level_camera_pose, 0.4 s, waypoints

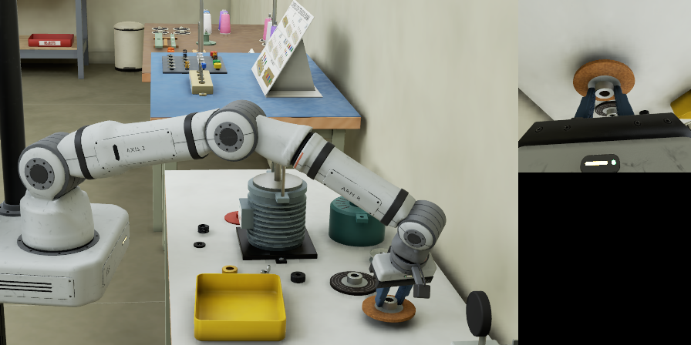R 276 768 1512, -12 88 46, -96 0 -26, 31. Base. Camera 1531, 1 32 95, 100 -3 0
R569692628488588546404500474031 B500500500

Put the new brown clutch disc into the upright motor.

R564652637473588538419500442020
